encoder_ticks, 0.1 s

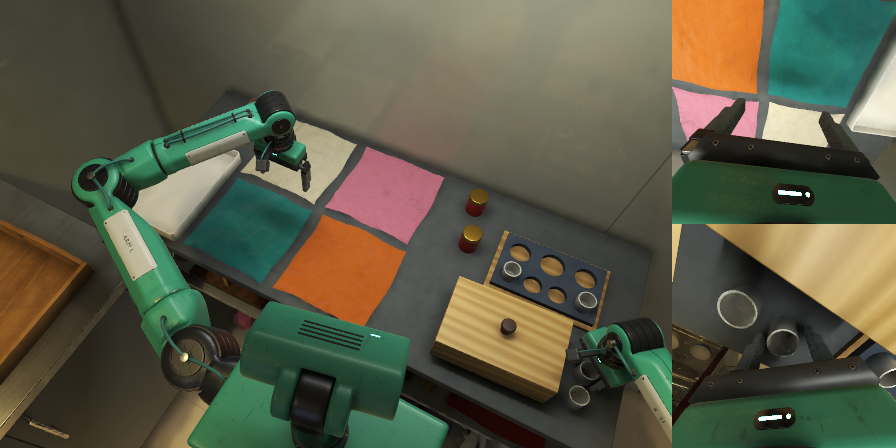R joints 91 76 -98 115 -93 83 -96, 491 -416 33, 1 0 -100, 71 71 1, 60. L joints 109 65 -98 105 100 -98 40, 544 384 187, 0 0 -100, 0 100 0, 110. Torso joints 524. Base. Camera -57 -93 1132, 48 27 -84, 48 -88 -1
3088,2910,930,3354,991,2992,958,60,3293,2787,937,3240,3191,938,2502,110,524,0,0,2048

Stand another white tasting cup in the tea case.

3088,2909,930,3353,992,2993,957,53,3293,2787,937,3240,3191,938,2502,110,524,0,0,2048
